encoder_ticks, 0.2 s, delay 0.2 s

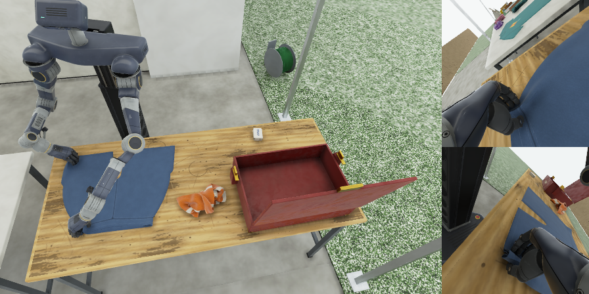R joints 91 28 -104 100 65 -91 -88, 300 -156 15, 0 2 -100, -26 97 2, 25, tips 15 27 124, 21 67 125, 4 68 125, -12 67 122, -28 69 109. L joints 12 59 -62 27 88 -53 -67, 650 89 17, 2 -1 -100, -46 89 -2, 26, tips 15 -28 124, 21 -68 126, 4 -69 125, -12 -67 122, -28 -69 109. Torso joints 613. Base. Camera 1000 770 1262, -60 -7 -80, -16 99 3
3087,2364,867,3186,2788,1008,1045,25,15,27,124,21,67,125,4,68,125,-12,67,122,-28,69,109,2184,2721,1347,2357,3044,1445,1290,26,15,-28,124,21,-68,126,4,-69,125,-12,-67,122,-28,-69,109,613,0,0,2048

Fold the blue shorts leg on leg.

3089,2360,859,3186,2782,1012,1048,0,20,69,105,20,44,117,4,56,121,-12,62,122,-27,64,109,2199,2720,1323,2368,3060,1448,1291,0,21,-69,105,20,-44,116,4,-56,120,-12,-61,121,-28,-63,109,612,0,0,2048
